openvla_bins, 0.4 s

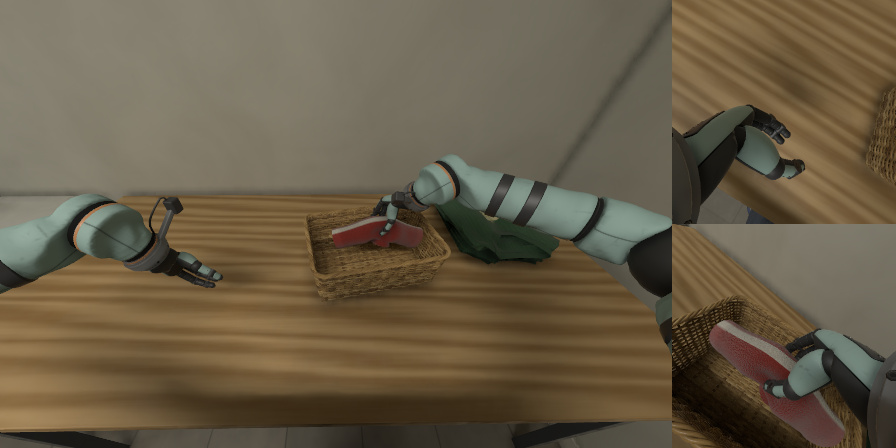R 111 8 573, -30 82 49, -24 -56 79, 31, tips 14 19 105, 17 81 107, 3 46 107. L -252 112 468, 77 49 41, 61 -34 -72, 35, tips 13 -15 104, 17 -63 105, 3 -63 105. Base. Head 0 30. Camera 542, 0 -77 -64

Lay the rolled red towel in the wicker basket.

129 147 148 124 124 125 45 128 128 128 128 128 128 128 128 128 128 128 128 128 128 128 112 128 128 128 128 128 128 128 128 128 128 128 128 128 128
